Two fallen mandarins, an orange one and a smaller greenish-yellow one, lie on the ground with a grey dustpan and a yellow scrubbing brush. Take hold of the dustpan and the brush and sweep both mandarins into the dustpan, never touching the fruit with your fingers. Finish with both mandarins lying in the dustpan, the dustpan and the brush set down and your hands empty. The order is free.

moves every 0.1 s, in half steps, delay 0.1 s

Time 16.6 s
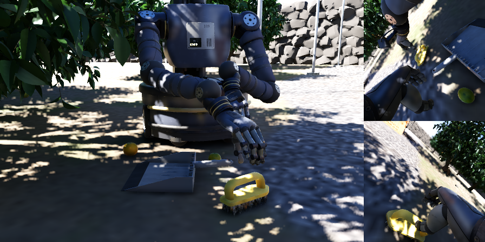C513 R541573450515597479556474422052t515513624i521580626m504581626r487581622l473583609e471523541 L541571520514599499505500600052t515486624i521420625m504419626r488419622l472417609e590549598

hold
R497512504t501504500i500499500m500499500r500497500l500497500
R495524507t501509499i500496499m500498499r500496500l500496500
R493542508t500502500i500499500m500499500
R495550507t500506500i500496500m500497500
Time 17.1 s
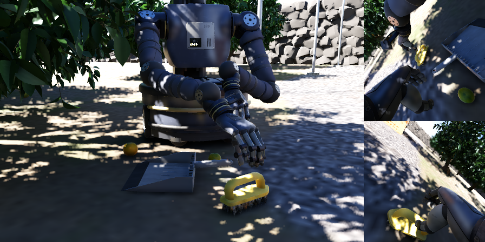C513 R540576451515597479556474421047t515517624i521579625m504580625r487578622l473580609e470524542 L541571520514599499505500600052t515486624i521420625m504419626r488419622l472417609e590549598

R501554502500498500500t500499500i500498500m500497500
R507546496t500504500i500497500m500499500
R508536494t500498500i500499500m500499500
R504528495m500499500
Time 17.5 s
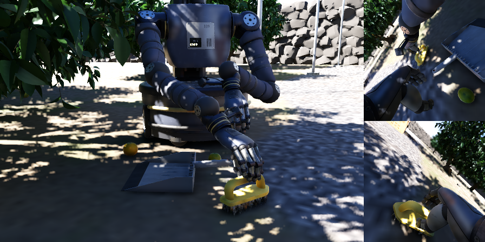C513 R540586451515597479557474422042t515520624i521576625m504577625r487577622l473579609e476524543 L541571520514599499505500600052t515486624i521420625m504419626r488419622l472417609e590549598

R502514495
hold
hold
Rt500504500i500496500m500496500r500496500l499496500
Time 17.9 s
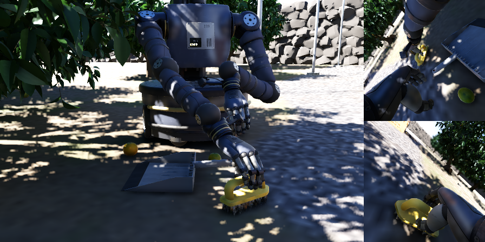C513 R541590450515597479557474422042t515518624i521575625m504576625r487577622l473579609e482520542 L541571520514599499505500600052t515486624i521420625m504419626r488419622l472417609e590549598

Ri500495500m500495500r500495500l499495500
Rt500504500i500495500m500495500r500495500l500495500
Rt500504500i500495500m500495500r500495500l500495500
Rt500504500i500495500m500495500r500495500l500495500
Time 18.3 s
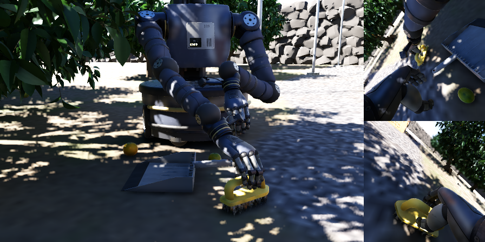C513 R541590450515597479557474422034t515522624i521571625m504571625r487572622l472574609e482520542 L541571520514599499505500600052t515486624i521420625m504419626r488419622l472417609e590549598

Rt500504500i500495500m500495500r500495500l500495500
Rt500504500i500495500m500495500r500495500l500495500
Rt500504500i500495500m500495500r500495500l500495500
Rt500504500i500495500m500495500r500495500l500495500
